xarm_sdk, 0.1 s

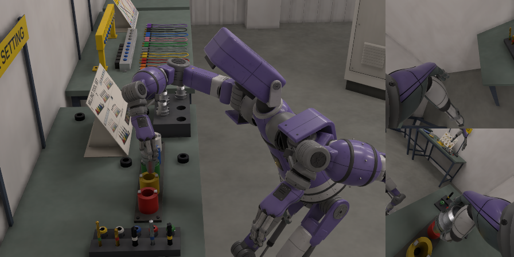R 456 -191 227, -1 0 -100, 9 100 0, 54, tips 15 12 125, 24 81 125, 5 81 125, -10 42 56. L 336 428 322, 0 0 -100, -99 -17 0, 96, tips 15 12 123, 21 -106 124, 4 -106 125, -13 -107 122. Base. Camera 923 1281 1217, -34 -79 -50, -91 40 -1
right.set_servo_cartesian([456.5, -191.1, 227.2, -180.0, -0.7, 174.7])
right.set_gripper_position(480)
right.move_thumb(14.9, 11.8, 124.6)
right.move_index(23.7, 81.4, 125.3)
right.move_middle(5.4, 80.7, 125.3)
right.move_ring(-10.0, 42.5, 56.3)
left.set_servo_cartesian([335.5, 428.5, 322.2, -179.8, 0.0, -80.3])
left.set_gripper_position(850)
left.move_thumb(15.1, 12.0, 123.1)
left.move_index(21.1, -105.7, 124.2)
left.move_middle(4.0, -106.2, 125.3)
left.move_ring(-12.5, -106.9, 121.5)
base.move(0.0, 0.0, 0.0)

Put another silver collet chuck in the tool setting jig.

right.set_servo_cartesian([475.3, -162.7, 211.2, -180.2, -0.2, 183.7])
right.set_gripper_position(352)
right.move_thumb(18.8, 57.6, 110.2)
right.move_index(21.6, 57.2, 120.4)
right.move_middle(5.4, 56.9, 118.0)
right.move_ring(-9.9, 41.7, 56.8)
left.set_servo_cartesian([334.7, 428.9, 322.2, -179.8, -0.1, -80.2])
